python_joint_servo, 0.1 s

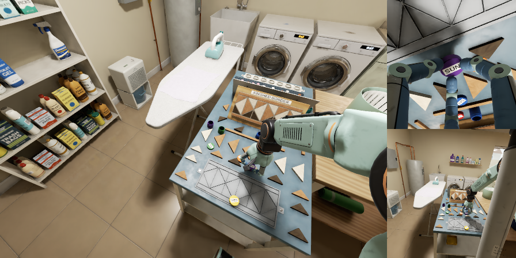R joints -27 26 104 -8 39 -15, 423 224 63, 4 2 -100, 67 74 4, 27, tips 0 -22 145, 19 12 145, -18 11 146. Torso joints 202. Base. Camera 38 256 665, 51 38 -77, 60 -80 0
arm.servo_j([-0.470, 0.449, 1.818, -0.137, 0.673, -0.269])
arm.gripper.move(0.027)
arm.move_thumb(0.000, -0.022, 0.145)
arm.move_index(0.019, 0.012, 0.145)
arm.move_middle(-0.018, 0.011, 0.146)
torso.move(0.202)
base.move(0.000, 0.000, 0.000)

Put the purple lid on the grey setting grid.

arm.servo_j([-0.576, 0.413, 1.930, -0.167, 0.635, -0.191])
arm.gripper.move(0.013)
arm.move_thumb(0.000, -0.010, 0.140)
arm.move_index(0.001, 0.001, 0.136)
arm.move_middle(0.000, 0.000, 0.135)
